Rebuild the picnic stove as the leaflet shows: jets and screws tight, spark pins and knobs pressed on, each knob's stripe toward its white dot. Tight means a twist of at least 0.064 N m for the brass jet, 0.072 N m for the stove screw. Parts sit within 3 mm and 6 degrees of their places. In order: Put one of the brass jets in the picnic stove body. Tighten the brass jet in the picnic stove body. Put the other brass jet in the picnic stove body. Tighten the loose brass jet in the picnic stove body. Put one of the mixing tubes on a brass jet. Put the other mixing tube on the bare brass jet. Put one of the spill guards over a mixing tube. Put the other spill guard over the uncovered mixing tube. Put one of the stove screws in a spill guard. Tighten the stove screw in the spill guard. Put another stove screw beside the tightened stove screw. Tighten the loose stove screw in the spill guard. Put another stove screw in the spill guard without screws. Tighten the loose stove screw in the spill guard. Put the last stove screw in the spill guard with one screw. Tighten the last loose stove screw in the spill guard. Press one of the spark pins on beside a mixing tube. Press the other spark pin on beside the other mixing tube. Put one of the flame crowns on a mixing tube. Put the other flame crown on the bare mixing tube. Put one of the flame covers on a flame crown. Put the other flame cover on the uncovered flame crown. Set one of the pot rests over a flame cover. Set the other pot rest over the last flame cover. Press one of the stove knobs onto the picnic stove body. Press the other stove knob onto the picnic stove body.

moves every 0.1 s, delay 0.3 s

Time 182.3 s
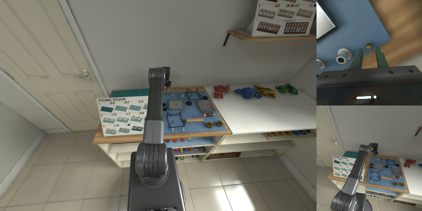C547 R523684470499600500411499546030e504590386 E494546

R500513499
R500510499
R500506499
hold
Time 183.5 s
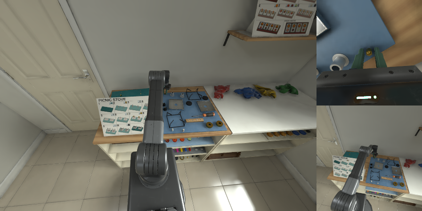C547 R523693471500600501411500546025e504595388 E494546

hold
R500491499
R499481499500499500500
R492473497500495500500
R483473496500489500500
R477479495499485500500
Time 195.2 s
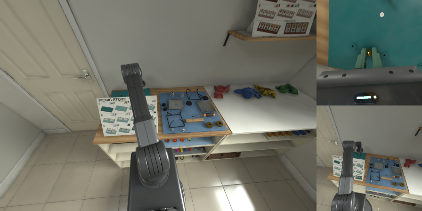C547 R460683459500600500415500447013e470580378 E494546

R500499499500559500500
R500499499500559500500
R500499499500559500500
R500499499501559500500
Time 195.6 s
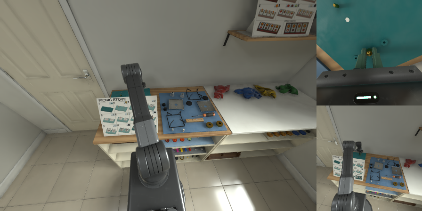C547 R460683459500600500409500541013e470580378 E494546

R500499499501559500500
R500499499500559500500
R500499499500559501500
R500499499500559501500
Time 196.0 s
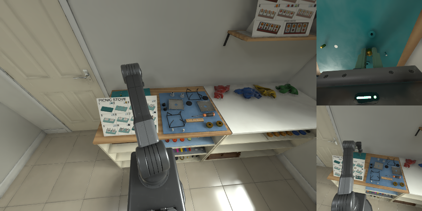C547 R460683459500600500462500592013e470580378 E494546

R500499499500559500500
R500499499500555500500
R500499499500535500500
R500499499500513500500
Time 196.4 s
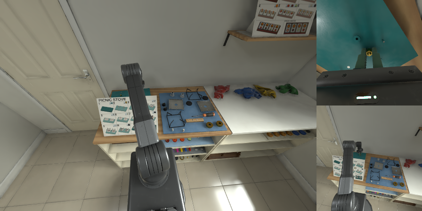C547 R460683459500600500556500583013e470580378 E494546

hold
hold
R500499499500500500515
R500499499500500500510
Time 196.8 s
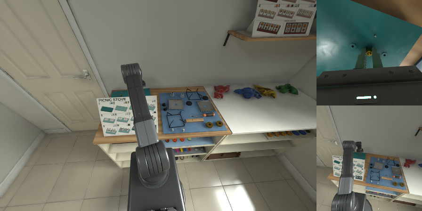C547 R460683459500600500585500553013e470580378 E494546

hold
hold
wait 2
R501499499500496500500
R500499499500476500500
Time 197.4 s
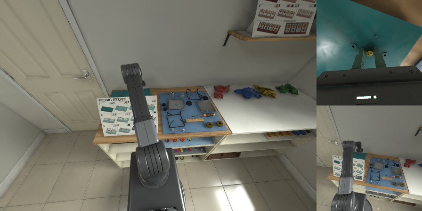C547 R460683459500600500585500553023e470580378 E494546

R500499499500454500500
R500499499500443500500
R501499499500442501500
R501499499500441501500
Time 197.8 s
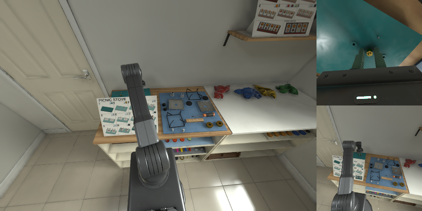C547 R460683459500600500570500572023e470580378 E494546

R501499500501441500500
R500499499501441500500
R500499499500441500500
R501499499500441500500
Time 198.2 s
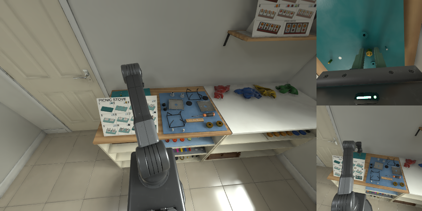C547 R460683459500600500491500600023e470580378 E494546

R501499499500441500500
R501499499500441500500
R500499499500441500500
R500499499500441500500
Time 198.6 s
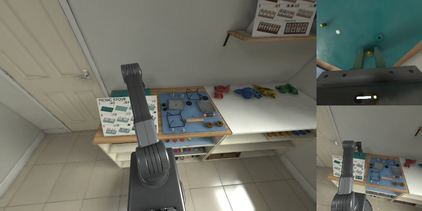C547 R460683459500600500418500557023e470580378 E494546

R500499499500441500500
R501499499500441500500
R501499499501441500500
R501499499501441500500
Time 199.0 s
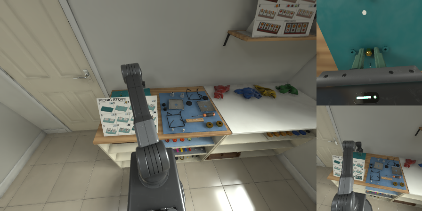C547 R460683459500600500404500474023e470580378 E494546

R501499499500441500500
R500499500500441500500
R500499500500441500500
R501499499501441500500
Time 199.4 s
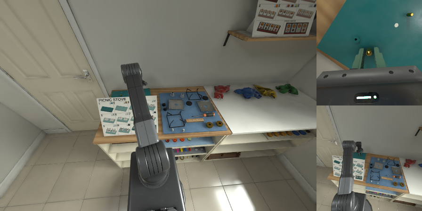C547 R460682459500600500458500409023e470580378 E494546

R501499498501441500500
R501499499500441500500
R500499499500445500486
R500500499500465500500
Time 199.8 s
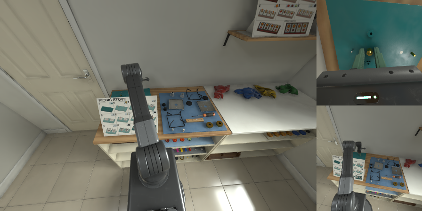C547 R460683459500600500543500410023e470580378 E494546

R500499499500487500500
hold
hold
R500499500501500500500
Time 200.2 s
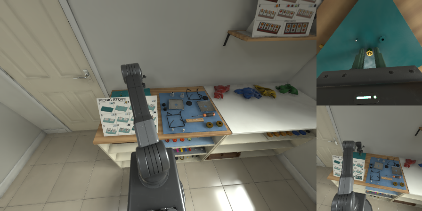C547 R460683459500600500588500453016e470580378 E494546

R500499500501504500500
R500499500500525500500
R500499500500546500500
R500499500500557500500
R500499500501560500500
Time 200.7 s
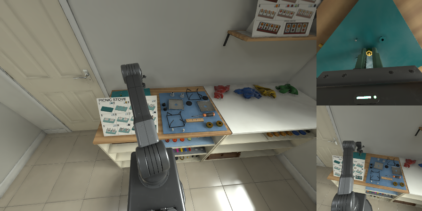C547 R460683459500600500587500451013e470580378 E494546

R500499500501560500500
R500499499500560500500
R500499499500559500500
R500499499500559500500
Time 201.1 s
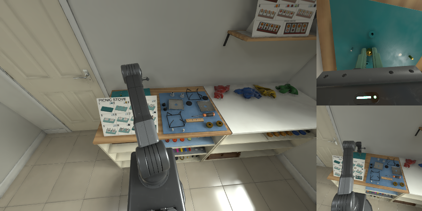C547 R460683459500600499541500409013e470580378 E494546

R500499499500559501500
R500499499500559501500
R500499499500559500500
R500499499500559500500
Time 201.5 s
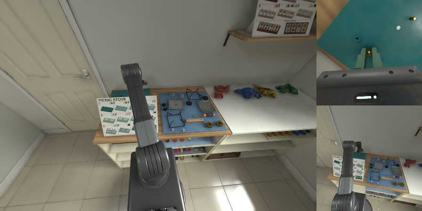C547 R460683459500600500456500410013e470580378 E494546

R500499499500559500500
R500499499500559500500
R500499499500559501500
R500499499500560501500
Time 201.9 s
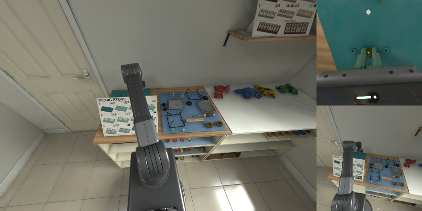C547 R460683459500600500401500487013e470580378 E494546

R500499499500560500500
R499499499500559500500
R499499499500559500500
R499499499500559500500
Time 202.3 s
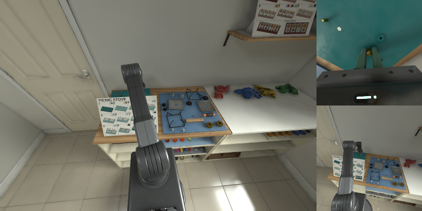C547 R460683459500600500427500568013e470580378 E494546

R499499499500559500500
R499499499501559500500
R499499500501559500500
R499499500500555501500
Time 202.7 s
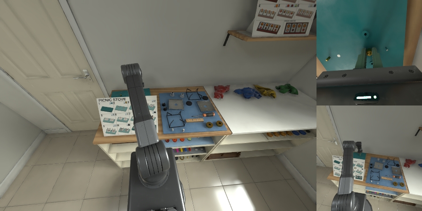C547 R460683459500600500505500600013e470580378 E494546

R499499500500535501500
hold
R499499500501502500500
hold
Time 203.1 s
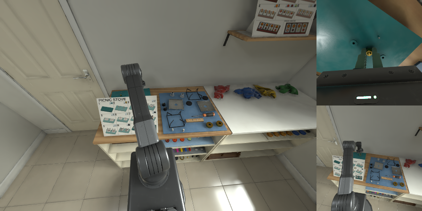C547 R460683459500600499578500562013e470580378 E494546

hold
R500499499500500500500
hold
hold
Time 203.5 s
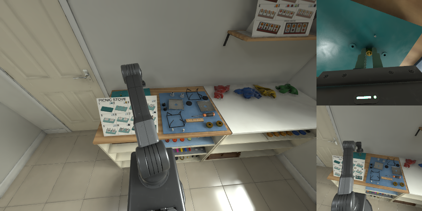C547 R460683459500600500585500552013e470580378 E494546

hold
R500499499500500500500
hold
hold
hold
R500499499500500500515
R500499499500500500510
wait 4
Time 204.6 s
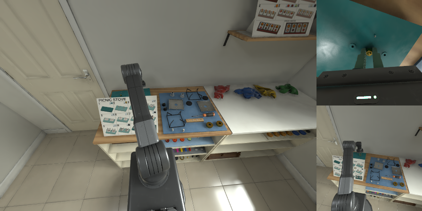C547 R460683459500600499586500552015e470580378 E494546

hold
R501499499501484501500
R500499500501462501500
R500498500500448500500
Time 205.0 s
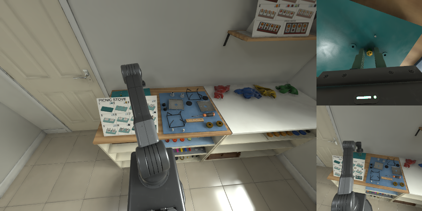C547 R460683459500600499586500552023e470580378 E494546

R500499499500443500500
R500499499500441500500
R501499499500441500500
R500499499500441500500
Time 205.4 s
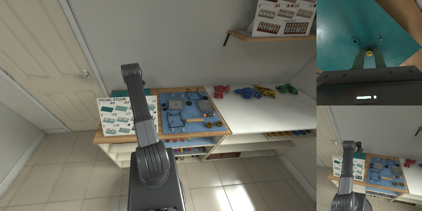C547 R460683459500600500562500579023e470580378 E494546

R501499499500441500500
R501499499500441500500
R501499499500441500500
R500499499500441500500
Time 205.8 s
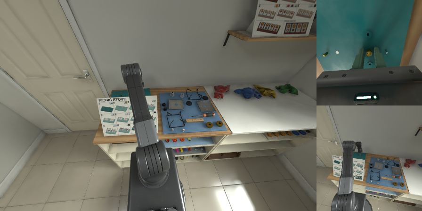C547 R460683459500600500470500595023e470580378 E494546

R500499499500441500500
R500499499500441500500
R501499499500441500500
R501499499500441500500
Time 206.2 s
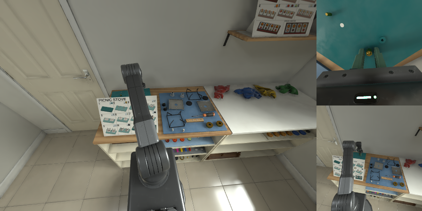C547 R460683459500600500408500538023e470580378 E494546

R501499500500441500500
R500499500500441500500
R500500499500441500500
R500500498500441500500
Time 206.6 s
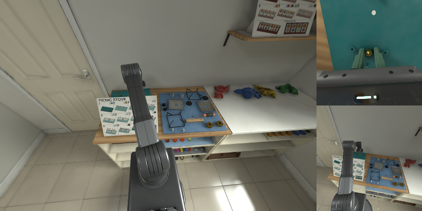C547 R460683459500600500411500454023e470580378 E494546

R501499499500441500500
R501498499500441500500
R501499499500441500500
R500499499500441500500
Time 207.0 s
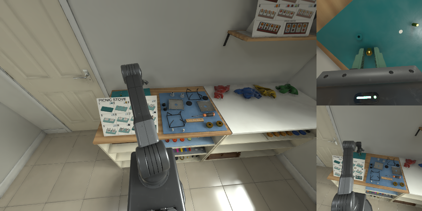C547 R460683459500600500478500402023e470580378 E494546

R500499499501441501500
R501499499501453501486
R501499499500477500500
R500499499500494500500
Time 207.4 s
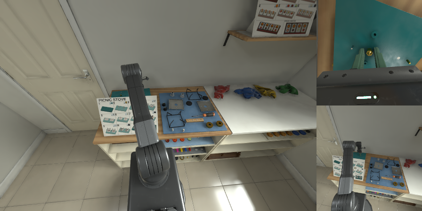C547 R460683459500600500552499415023e470580378 E494546

hold
R501499499
R500499500
R500499500500513500500
